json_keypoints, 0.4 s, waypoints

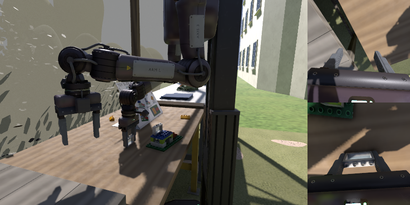R 297 6 758, 1 0 -100, 35 94 0, 63. L 373 341 911, 0 0 -100, -77 -64 -1, 75. Base. Camera 147 837 1106, 4 -98 -19, -100 -4 -1
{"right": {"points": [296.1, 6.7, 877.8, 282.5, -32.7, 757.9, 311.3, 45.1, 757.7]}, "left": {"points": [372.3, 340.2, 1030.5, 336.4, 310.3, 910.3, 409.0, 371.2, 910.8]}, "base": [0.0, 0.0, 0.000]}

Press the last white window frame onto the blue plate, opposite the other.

{"right": {"points": [274.1, 6.2, 958.3, 259.5, -26.5, 838.1, 289.8, 40.0, 838.5]}, "left": {"points": [372.3, 340.0, 1030.5, 336.3, 310.3, 910.3, 409.0, 371.1, 910.8]}}
